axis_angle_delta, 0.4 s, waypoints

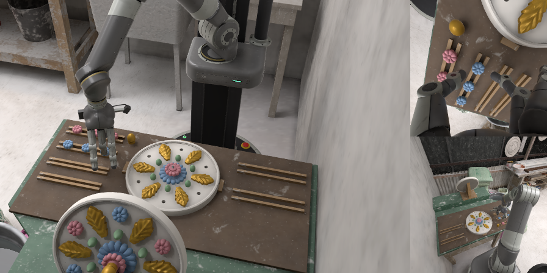R 470 -331 848, 0 0 -100, 94 33 0, 53, tips 0 -39 176, 30 125 157, 0 37 178, -30 125 157. Camera 1484 138 1959, -70 -8 -70, -16 99 4

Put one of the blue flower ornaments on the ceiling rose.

position: 0.1 -0.1 -2.2; rotation: -0.30 -0.14 0.94 0.1; gripper: 4.4; thumb: 0.0 0.5 0.0; index: 0.0 0.0 0.0; middle: 0.0 -0.5 0.0; ring: 0.0 0.1 0.0
